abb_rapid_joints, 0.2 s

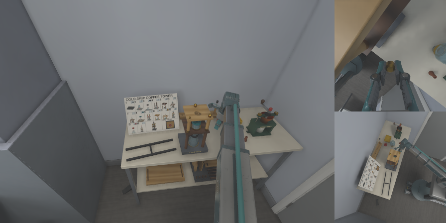R joints 23 94 105 105 5 -91 -65, 683 -244 228, 8 7 -99, 68 -73 0, 18. Torso joints 701. Camera 40 160 921, 76 -9 -64, -11 -99 0
MoveAbsJ [22.9,93.8,104.7,105.0,5.4,-91.3,-65.4], vmax, fine, tool0;
g_MoveTo 18.4;
Set_torso [700.9];

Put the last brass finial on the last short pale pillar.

MoveAbsJ [22.8,99.3,108.1,108.4,5.3,-96.6,-62.9], vmax, fine, tool0;
g_MoveTo 9.0;
